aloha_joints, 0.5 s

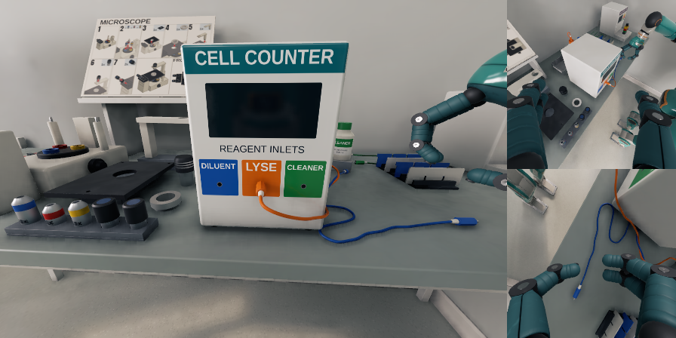R joints 50 73 -12 126 88 -91 21, 429 -238 115, 14 30 -94, 80 52 29, 28, tips 0 -24 129, 12 22 130, -12 22 130. L joints 15 94 57 119 -51 75 -97, 381 260 414, 46 -67 -58, -82 -57 0, 126, tips 0 75 145, 12 -74 147, -12 -74 147. Torso joints 409. Base. Camera 192 4 199, 94 5 -33, 5 -100 0
[0.259, 1.640, 1.000, 2.083, -0.895, 1.305, -1.695, 1.00, 0.000, 0.075, 0.145, 0.012, -0.074, 0.147, -0.012, -0.074, 0.147, 0.867, 1.271, -0.207, 2.199, 1.537, -1.581, 0.361, 0.23, 0.000, -0.024, 0.129, 0.012, 0.022, 0.130, -0.012, 0.022, 0.130, 0.409, 0.000, 0.000, 0.000]

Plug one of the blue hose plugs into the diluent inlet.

[0.259, 1.640, 1.000, 2.083, -0.895, 1.305, -1.695, 1.00, 0.000, 0.075, 0.145, 0.012, -0.074, 0.147, -0.012, -0.074, 0.147, 0.993, 1.253, -0.440, 1.938, 1.311, -1.750, 0.603, 0.22, 0.000, -0.023, 0.129, 0.012, 0.021, 0.130, -0.012, 0.022, 0.130, 0.409, 0.000, 0.000, 0.000]
